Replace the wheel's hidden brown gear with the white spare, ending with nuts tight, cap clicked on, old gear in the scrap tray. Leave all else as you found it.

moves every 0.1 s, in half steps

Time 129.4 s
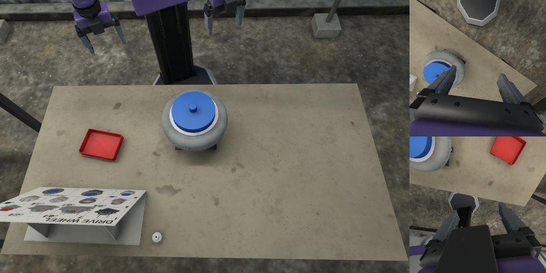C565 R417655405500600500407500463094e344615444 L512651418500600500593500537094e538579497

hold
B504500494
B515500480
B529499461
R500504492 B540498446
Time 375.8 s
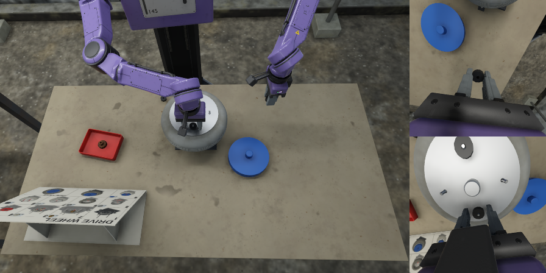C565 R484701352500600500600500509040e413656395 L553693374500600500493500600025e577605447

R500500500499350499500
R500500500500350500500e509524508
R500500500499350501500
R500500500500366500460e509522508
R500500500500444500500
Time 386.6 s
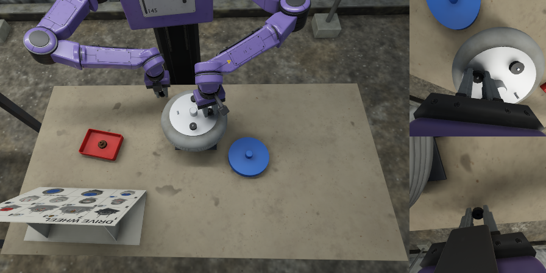C565 R448729406500600500400500493026e369648400 L499700366500600500403500477024e565640419

L504504501500650500500
L504504501500636500500e503536503
L504504501500558500500
L504504501500468500516e503498503
L504504501500396500500
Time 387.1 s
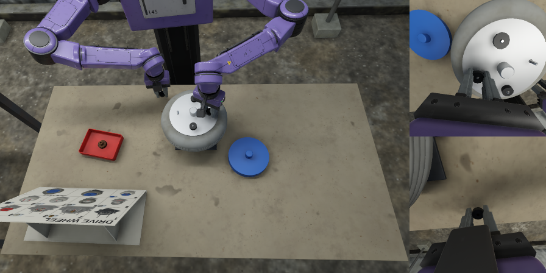C565 R448729407500600500400500493026e369649400 L499700366500600500411500546024e565645419

L503502500500364500500e500472500
L500498500500354500500
L499498501500352500500e496464499
L499498501500350500500
L500500500500350500500e493464499
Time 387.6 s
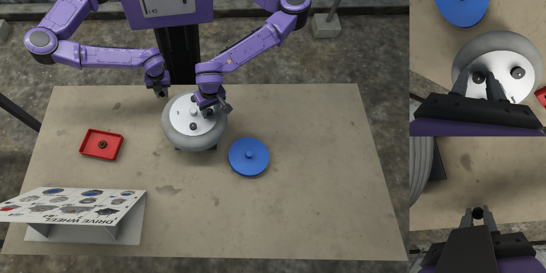C565 R448729407500600500400500493026e369648400 L500701366500600500410500456040e565638419

L501498499500350500500
L500500500500350500500e494468500
L500498500500350500500
L500500500500352500500e492466500
L500500500501352501500
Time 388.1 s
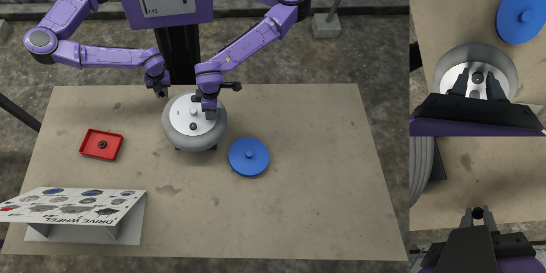C565 R448729406500600500400500493026e369648400 L500701366500600500504500400040e564630419

L500500500501352501500e487460502
L500498500501350501500
L500498500500350500500e485460502
L500498500500350500500
L500500500500350500500e479458503
